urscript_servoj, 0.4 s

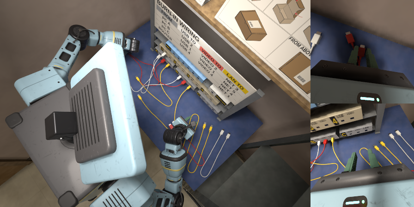R joints 24 33 -35 130 1 -83 45, 454 -203 144, 76 -1 -65, 1 -100 2, 33. L joints 81 45 -104 75 54 -86 139, 478 473 26, -5 62 -79, 99 10 1, 24. Torso joints 502. Base. Camera 168 -220 1166, 19 21 -96, 76 -65 0
servoj([0.4228, 0.5680, -0.6023, 2.2644, 0.0170, -1.4441, 0.7836]) # right
rq_move(179) # right
servoj([1.4207, 0.7883, -1.8182, 1.3150, 0.9354, -1.5040, 2.4280]) # left
rq_move(200) # left
set_torso([0.502])
set_base([0.000, 0.000, 0.0000])

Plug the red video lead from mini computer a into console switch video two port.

servoj([0.4236, 0.5674, -0.6026, 2.2634, 0.0171, -1.4442, 0.7833]) # right
servoj([1.4066, 0.7784, -1.8173, 1.2952, 0.9305, -1.4909, 2.4279]) # left
set_base([0.000, 0.000, -0.0002])
